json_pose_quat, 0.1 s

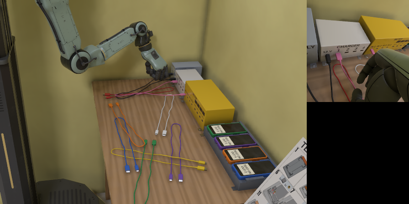R 555 202 73, -3 24 -97, 68 -70 -19, 5, tips 22 39 129, 24 74 131, 8 52 90, -13 48 80. Base. Camera 158 -1333 830, 22 84 -49, 97 -22 5
{"arm": {"position": [0.555, 0.202, 0.073], "rotation": [0.117, -0.923, -0.366, -0.029], "gripper": 0.005, "thumb": [0.022, 0.039, 0.129], "index": [0.024, 0.074, 0.131], "middle": [0.008, 0.052, 0.090], "ring": [-0.013, 0.048, 0.080]}, "base": [0.000, 0.000, 0.000]}

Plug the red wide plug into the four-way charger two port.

{"arm": {"position": [0.533, 0.199, 0.072], "rotation": [0.115, -0.867, -0.485, -0.014], "gripper": 0.004, "thumb": [0.023, 0.039, 0.129], "index": [0.024, 0.073, 0.131], "ring": [-0.013, 0.049, 0.079]}}
